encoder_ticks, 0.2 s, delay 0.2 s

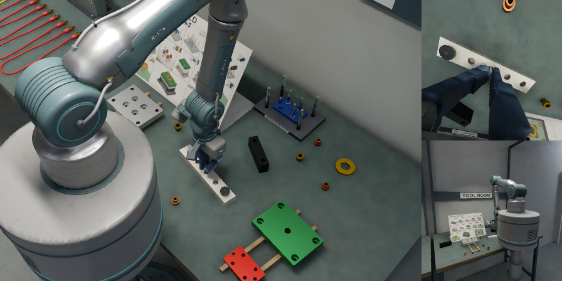R joints 5 66 129 0 -15 -5, 359 -27 51, 0 0 -100, 0 100 0, 7. Torso joints 438. Base. Camera -175 -593 1156, 43 44 -79, 71 -70 0
2101,2800,3516,2053,1876,1988,7,438,0,0,2048

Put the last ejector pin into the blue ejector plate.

2101,2795,3520,2054,1877,1987,0,438,0,0,2048
